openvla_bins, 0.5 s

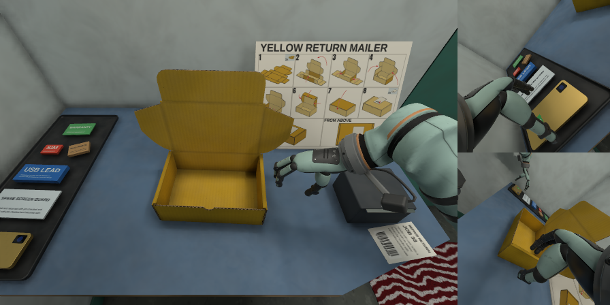R 131 67 421, -13 63 76, -93 -35 13, 45, tips 12 11 104, 17 68 106, 4 68 105. L -506 170 408, 0 67 74, -6 74 -67, 81, tips 13 10 103, 18 -89 104, 3 -90 105. Base. Head 0 35. Camera 1286, 0 -67 -74

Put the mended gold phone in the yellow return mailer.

128 128 128 128 128 128 141 128 128 128 128 128 128 128 128 128 130 150 157 128 126 125 255 128 128 128 128 128 128 128 128 128 128 128 128 128 128
